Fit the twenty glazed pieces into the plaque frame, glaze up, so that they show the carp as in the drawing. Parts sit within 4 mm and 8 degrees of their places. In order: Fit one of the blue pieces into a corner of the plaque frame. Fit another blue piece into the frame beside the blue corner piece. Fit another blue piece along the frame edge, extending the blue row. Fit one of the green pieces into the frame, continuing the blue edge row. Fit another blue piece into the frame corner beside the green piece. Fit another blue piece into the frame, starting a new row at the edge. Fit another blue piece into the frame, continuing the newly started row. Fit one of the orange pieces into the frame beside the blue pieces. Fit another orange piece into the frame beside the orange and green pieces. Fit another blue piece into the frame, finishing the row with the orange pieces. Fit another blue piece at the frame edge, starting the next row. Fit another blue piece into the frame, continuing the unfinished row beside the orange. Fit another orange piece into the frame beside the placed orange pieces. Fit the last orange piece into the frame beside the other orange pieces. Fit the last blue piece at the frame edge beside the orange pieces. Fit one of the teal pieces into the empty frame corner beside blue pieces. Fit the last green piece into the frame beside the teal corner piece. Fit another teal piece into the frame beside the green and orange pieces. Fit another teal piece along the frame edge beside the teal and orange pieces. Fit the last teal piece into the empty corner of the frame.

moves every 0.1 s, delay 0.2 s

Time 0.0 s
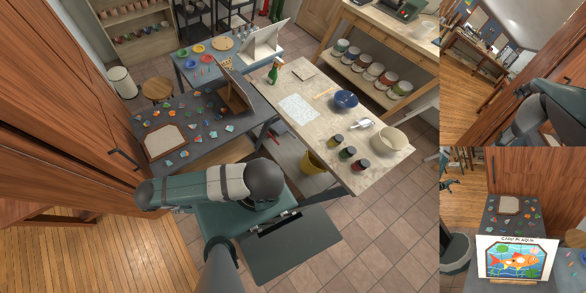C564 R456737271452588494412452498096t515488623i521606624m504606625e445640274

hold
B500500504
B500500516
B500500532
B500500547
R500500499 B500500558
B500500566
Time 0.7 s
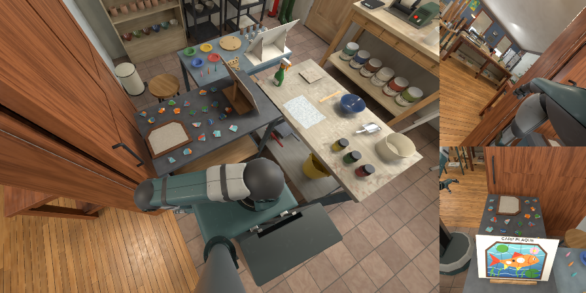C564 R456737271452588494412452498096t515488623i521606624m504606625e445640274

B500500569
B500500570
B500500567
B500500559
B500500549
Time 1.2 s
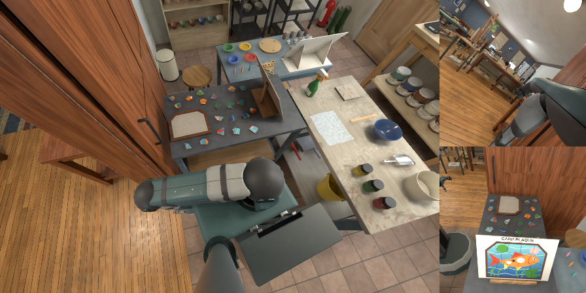C564 R456737271452588494412452498096t515488623i521606624m504606625e446640276

B500500535
B500500520
B503500503
B513500487
R500500502 B528499472
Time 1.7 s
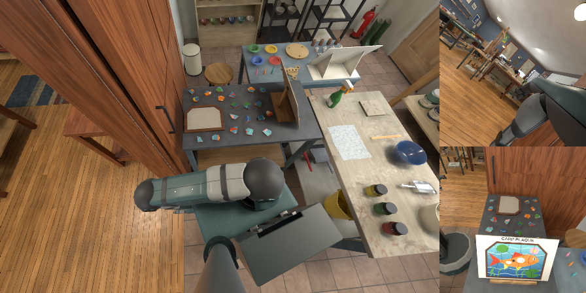C564 R456737271452588494412452498096t515488623i521606624m504606625e445640274

B542498460
B552498453
B556498450
B555498450
B548498455
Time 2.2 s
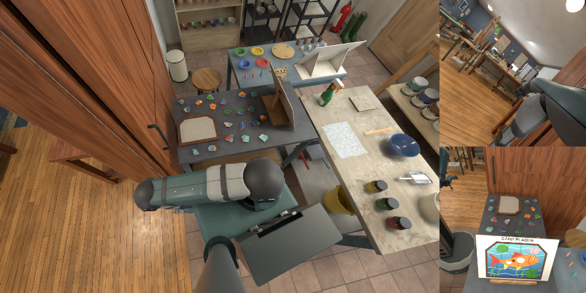C564 R457737271452588495412452498096t515488623i521606624m504606625e447640270

B537499465
B522499480
hold
hold
hold
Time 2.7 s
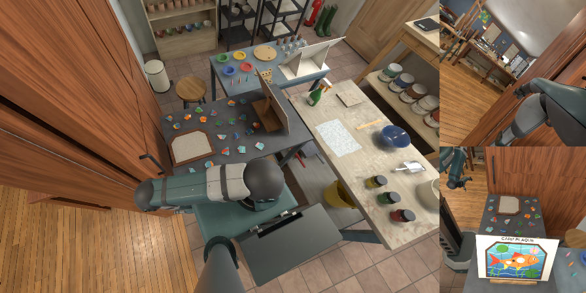C564 R457737270453588494412452498096t515488623i521606624m504606625e446640272

hold
hold
hold
hold
hold
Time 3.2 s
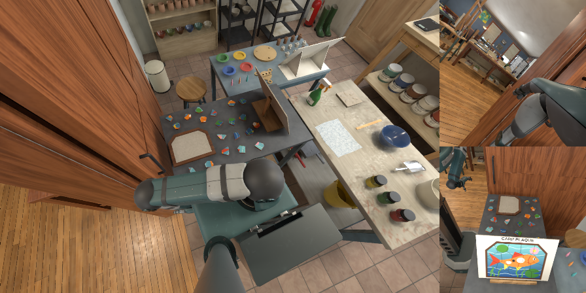C564 R456737271452588494412452498096t515488623i521606624m504606625e445640274

Ri498500500m500487500
Ri496500500m500461491
Ri495500500m501443468
Rm502453453
Ri498500500m502476459
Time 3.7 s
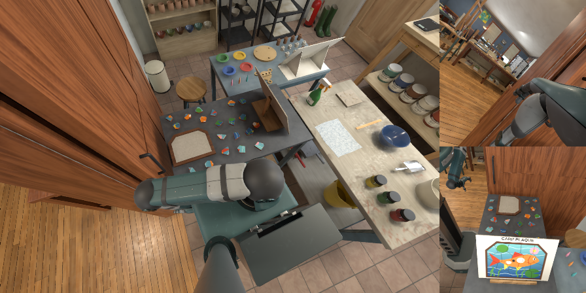C564 R456737271452588495412452498089t515488623i518605624m504579621e445640274

hold
hold
hold
R483501501t500509501i499491501
R471502505501502499500t500511501i499489501
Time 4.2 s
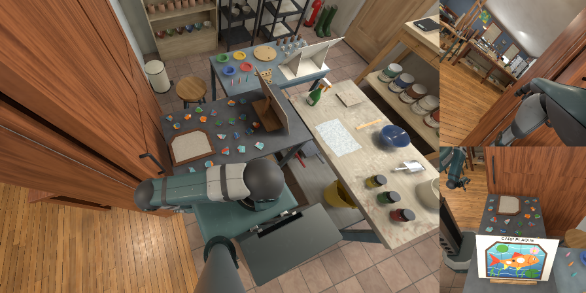C564 R456737271452588495412452498071t515488623i516605624m506543575e445640274

R489505520500508498500t500514501i500487501
R517508535500514497500t500513500i500487500
R531507542499518496500t500504501i500495501
R533505543499520496500t500518500i501482500m500500498
R532503543499522495500t500507500i500494500m500500499
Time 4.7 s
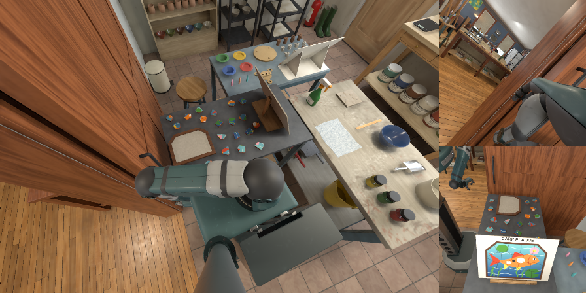C564 R455740281455589501411455511046t515504624i515588625m506543574e445638284

R532502543498523495500t501522497i502479497m500500498
R533499542498525495500t500501499i500501499m500500501
R534496542497526495500t499493500i499508500
R534494542496527495500
R534492542496528495500t500492500
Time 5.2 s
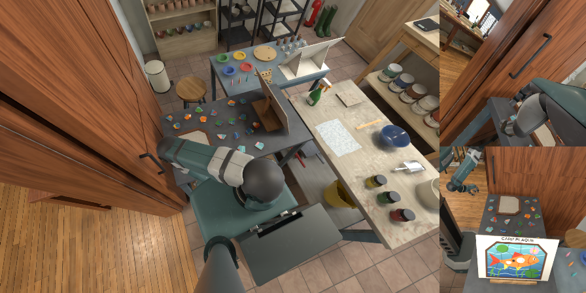C564 R473741304467593514421464549024t516520624i516573625m506543573e455643315

R535489541495528496500
R536487541494528496500
R536485539493526496500
R536483539493525497500
R536481538493524498500
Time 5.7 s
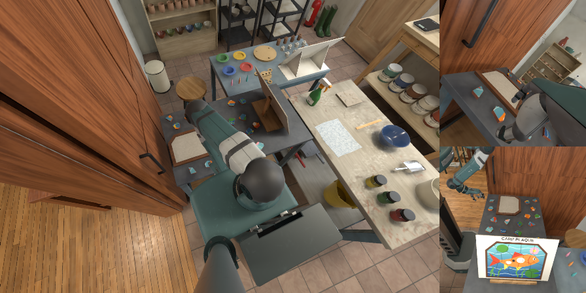C564 R492735326483597517454477586039t515509624i515584625m506543574e479633347

R537479537493523498500
R538478536492521499500
R538477535492520499500
R538475534492518500500
R538474533492517501500
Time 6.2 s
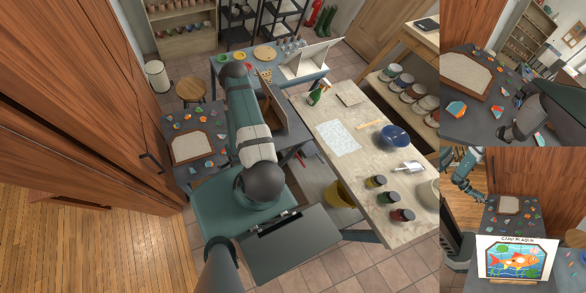C564 R509726344491599509491490599039t515509624i515584625m506543574e510606362

R539474532492516501500
R540473531492515501500
R540472530492514502500
R540472528492514502500
R541472528492513503500
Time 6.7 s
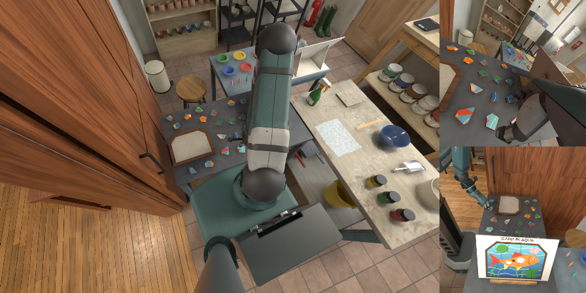C564 R531711363489599496525507597039t515509624i515584625m506543574e534573353

R541472527492512503500
R542472527492512503500
R542473526493511503500
R542473525493511503500
R542473525493511504500
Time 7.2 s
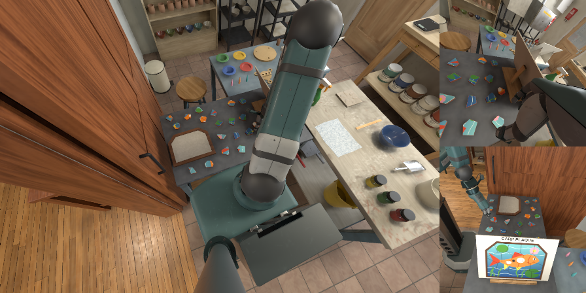C564 R552695378481597485547522586039t515509624i515584625m506543574e544554337

R543473525494510504500
R544474524494510503500
R544475523494510504500
R544475523494509504500
R544476523495509504500
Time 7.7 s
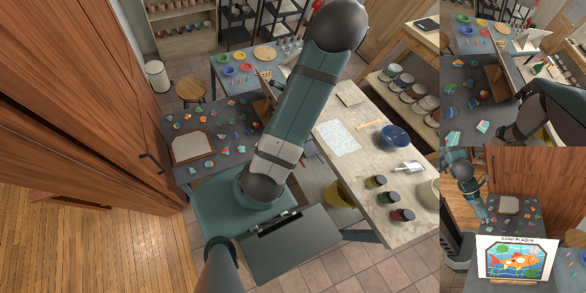C564 R574681391470593479560536571039t515509624i515584625m506543574e551552331

R544477523495509504500
R545478523495509504500
R545479523496509503500
R545480523496508503500
R545481523496508503500
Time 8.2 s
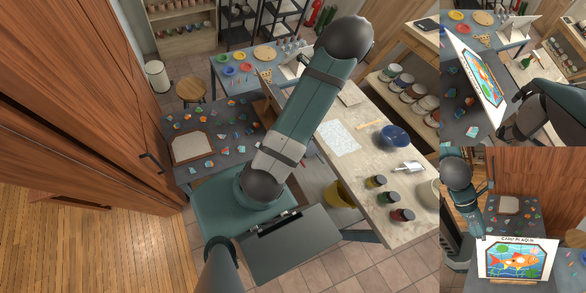C564 R596668403460588475568546557039t515509624i515584625m506543574e561559334

R542484521497507503500
R537486519497506502500
R528490514498505502500
R519493510499503501500
R510496505500502500500
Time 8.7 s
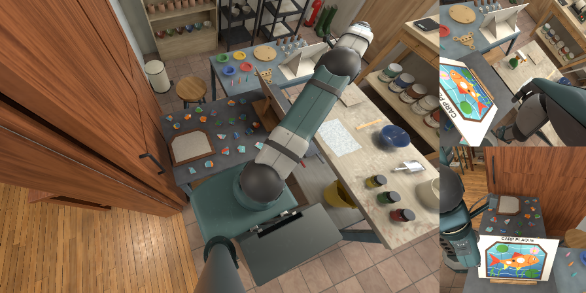C564 R620658415451584475572555542039t515509624i515584625m506543574e573580342

hold
hold
hold
hold
hold
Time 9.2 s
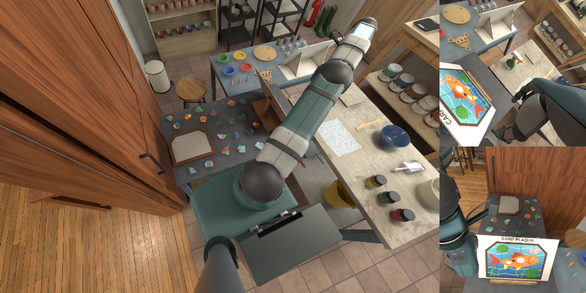C564 R624657417450583476573555540039t515509624i515584625m506543574e576591344

R500504500e500505500
R499512500e500513500
R499520500e500520500
R500524501e500523500
R500526500e501523501
R500525500e500522500
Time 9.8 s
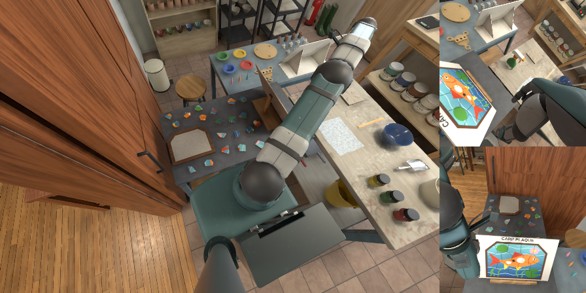C564 R623657417450583476573555540039t515509624i515584625m506543574e576589344

R500522500e500522500
R500521500e500521500
R500519500e500520500
R500514500e500518500
R500507500e500512500
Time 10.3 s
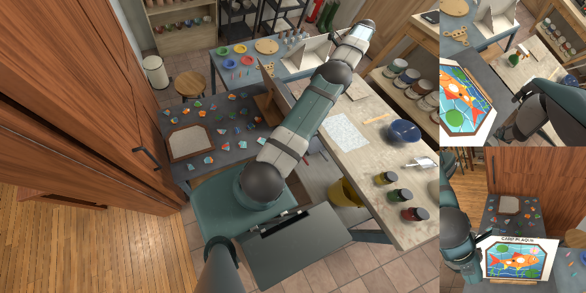C564 R623659417450583476573555540039t515509624i515584625m506543574e576590344

hold
hold
hold
hold
hold
R500503500
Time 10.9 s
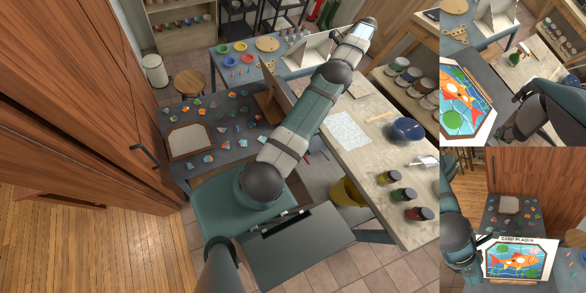C564 R623657417450583476573555540039t515509624i515584625m506543574e576591344

R500508499e500508500
R500515500e500515500
R500521500e500519500
R499524500e500520500
R499524500e500522500
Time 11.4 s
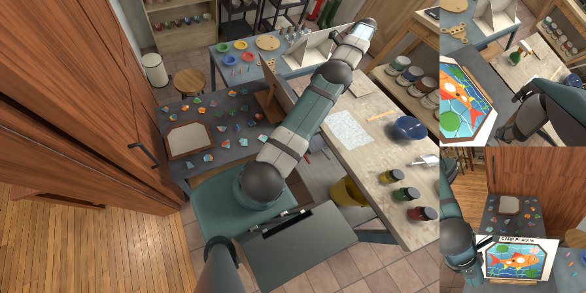C564 R624657417450583476573555540039t515509624i515584625m506543574e576591344

R500522500e500522500
R500521500e500521500
R500520500e500521500
R500522500e500522500
R500521500e500522500
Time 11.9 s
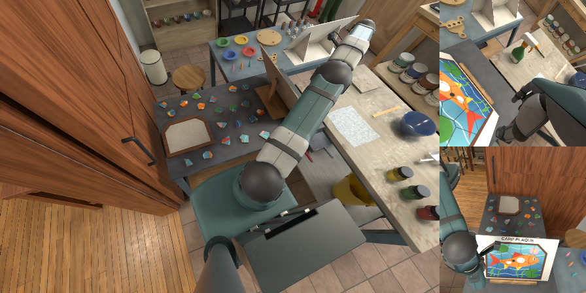C564 R623659417450583476573555540039t515509624i515584625m506543574e576591344

R500521500e500522500
R500521500e500521500
R500521500e500520500
R500519500e500519500
R500519500e500519500
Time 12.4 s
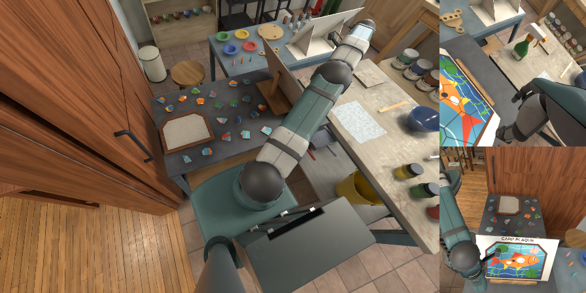C564 R623659417450583476573555540039t515509624i515584625m506543574e576590344

R500516500e500518500
R500511500e500516499
hold
hold
hold
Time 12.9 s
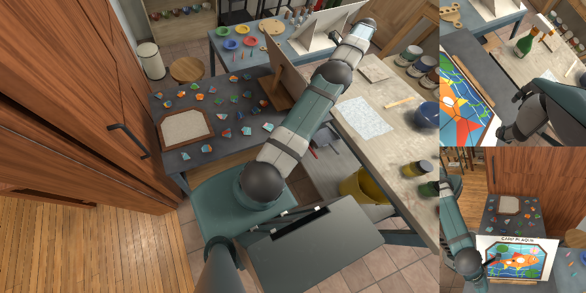C564 R623657417450583476573555540039t515509624i515584625m506543574e576590344

hold
hold
R487481505503493497500t500497500i500504500
R474462510507487494500
R466455510509485492500
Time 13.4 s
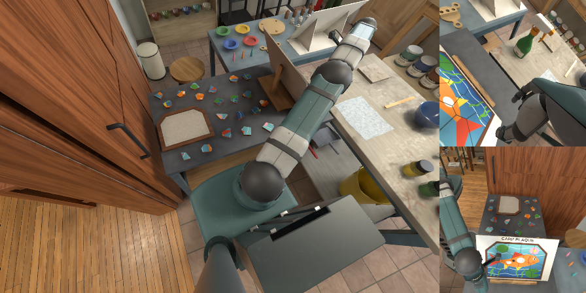C564 R623657417451583476573555541039t515509624i515584625m506543574e576591344

R464459509508484492500
R463461509507484493500
R460463508507485493500
R456466506508485493500
R453470505508485493500
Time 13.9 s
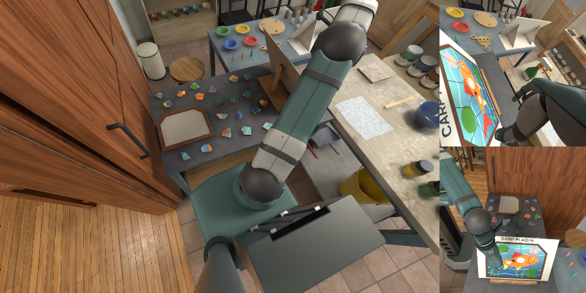C564 R605634423470593477563537569044t515506624i515588625m506543574e562564338

R451476505507485494500
R449481505507486494500
R446488506507487495500
R445496506507489497500
R447507507506491499500
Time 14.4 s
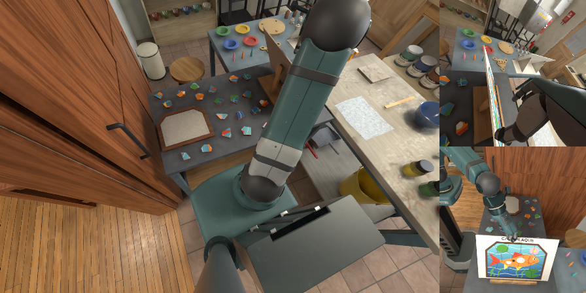C564 R580621426488598486544518588044t515506624i515588625m506543574e546547327

R450517509505494500500
R455527511504497503500
R460534512502500504500
R467541514501503506500
R474545515501506507500
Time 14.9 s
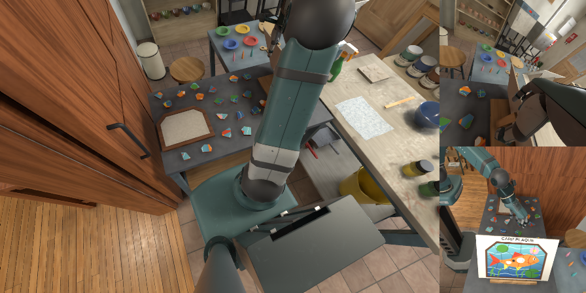C564 R554629431489599494533510594044t515506624i515588625m506543574e537543324

R480547516500508507500
R485548516499509507500
R489550516498510507500
R493550517498511507500
R496550517498512507500
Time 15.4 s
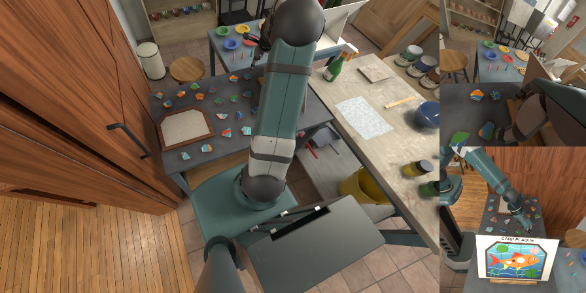C564 R542654439476597495544515589044t515506624i515588625m506543574e535553337

R498549517498513507500
R500545516498512507500
R501539513498510505500
R502530510499508504500
R502521507500506503500
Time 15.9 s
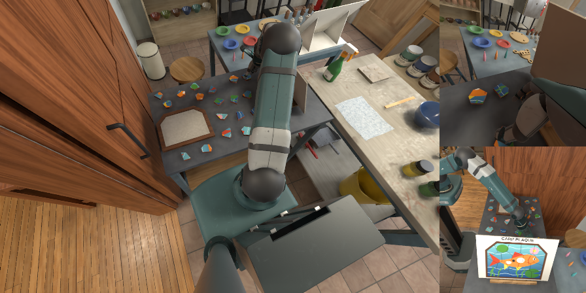C564 R540680448462593497559527576044t515506624i515588625m506543574e536572352

R502510504
R501503501500501500500
hold
hold
hold
R502499518512504501500t500501500i500498500
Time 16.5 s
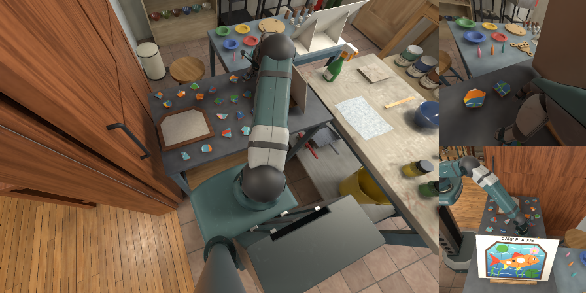C564 R540688451459591499563530571044t515506624i515588625m506543574e537581357

R504501535523508502500
R505508540527508502500
R504515538526506502500
R503520526519504502500
R502521513511502501500
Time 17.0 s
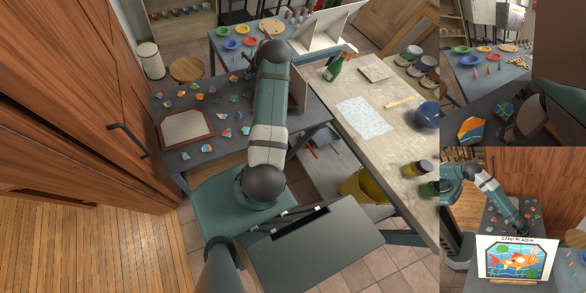C564 R542690466458586530570509571042t515507624i515586625m506543574e537586359

R502513505
hold
hold
hold
R500505501
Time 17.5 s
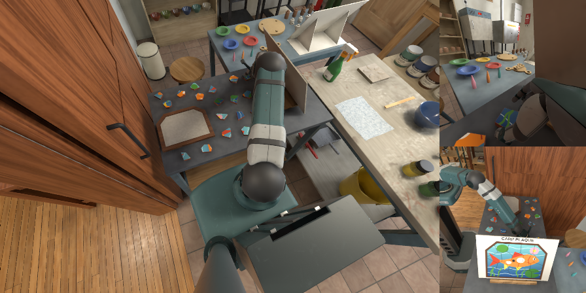C564 R542696472458580543572500570042t515507624i515586625m506543574e537597362

R501511501501501501500
R501512501
R501509500500500500500
R500507500
R500508500
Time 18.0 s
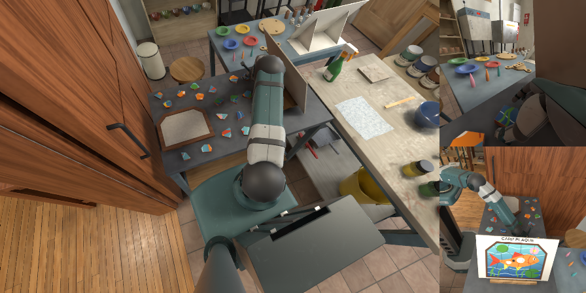C564 R543700472458580544572500569042t515507624i515586625m506543574e537600363

R500508500
R500507500
hold
R500502499
hold
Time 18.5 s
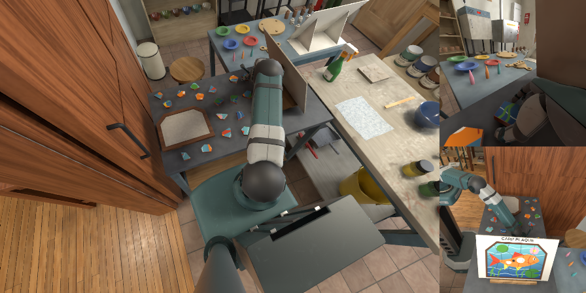C564 R543704472458580544572500569042t516507624i515586625m506543574e538604363

hold
R500500500t499505500i500495500
R500499500
Rt499505500i500495500
R501499500t500504500i500495500
Rt500504500i500495500
R500499500t500504500i500495500
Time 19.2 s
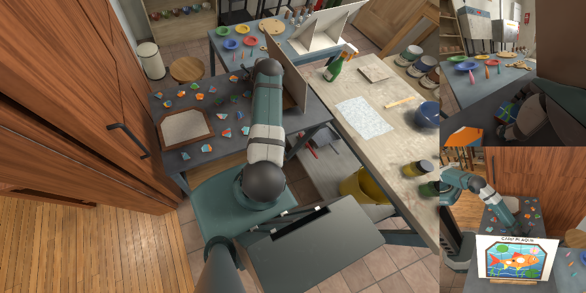C564 R543703472458580543572500569035t515512624i515581625m506543574e538604363

Rt500504500i500495500
Rt500504500i500495500
Rt500504500i500498500
R500500500499499499500t500502500i500497500
R499499502493492492500t500503500i500496500m500500497
R498498504487484484500t500504499i500495499
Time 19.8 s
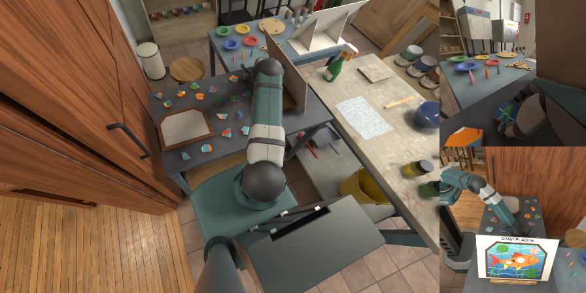C564 R543703472458580543572500569028t515517624i515575626m506543574e538603363

R497498504485479481500t500505500m500500497
R497498503487477481500i501495499m500500497
R497498503490476481500
R497499503492477482500
R498499502496485489500
